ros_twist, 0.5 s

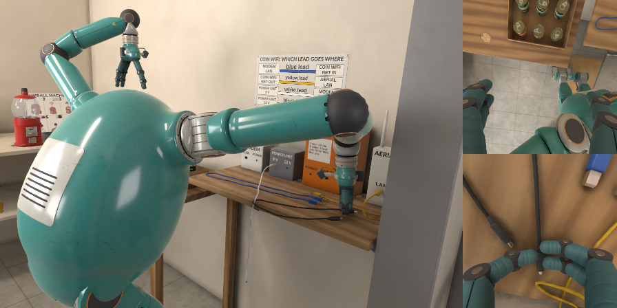R 423 -488 832, 6 -9 -99, 95 31 3, 3, tips 0 -11 129, 12 8 130, -12 10 130. L 276 333 1167, 0 0 -100, 0 -100 0, 126, tips 0 75 145, 12 -74 147, -12 -74 147. Base. Camera -534 -771 1209, 78 59 -22, 61 -79 4

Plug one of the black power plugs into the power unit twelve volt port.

right_twist: {linear: {x: 0.055, y: 0.139, z: 0.105}, angular: {x: 0.02, y: 0.01, z: 0.58}}
right_gripper: {position: 0.000}
right_thumb: {thumb_x: 0.000, thumb_y: 0.002, thumb_z: -0.001}
right_index: {index_x: 0.000, index_y: 0.000, index_z: 0.000}
right_middle: {middle_x: 0.000, middle_y: 0.000, middle_z: 0.000}
left_twist: {linear: {x: 0.000, y: 0.000, z: 0.000}, angular: {x: 0.00, y: 0.00, z: 0.00}}
left_gripper: {position: 0.126}
left_thumb: {thumb_x: 0.000, thumb_y: 0.000, thumb_z: 0.000}
left_index: {index_x: 0.000, index_y: 0.000, index_z: 0.000}
left_middle: {middle_x: 0.000, middle_y: 0.000, middle_z: 0.000}
cmd_vel: {linear: {x: 0.000, y: 0.000}, angular: {z: 0.000}}
